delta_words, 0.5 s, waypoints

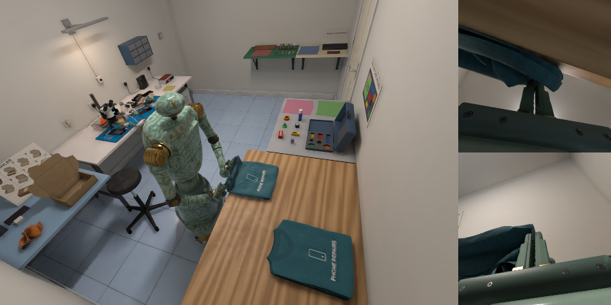R -168 1038 839, 57 -79 -22, -30 5 -95, 5. L -86 1033 1068, 56 -80 -21, 42 6 90, 5. Base. Camera 1884, -9 67 74, 99 14 0

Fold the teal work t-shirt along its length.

R left 8 down 9 away 1 tipnear 1 tipright 2 open 15 L left 6 down 8 away 4 tipnear 1 tipright 2 open 13 B500500500
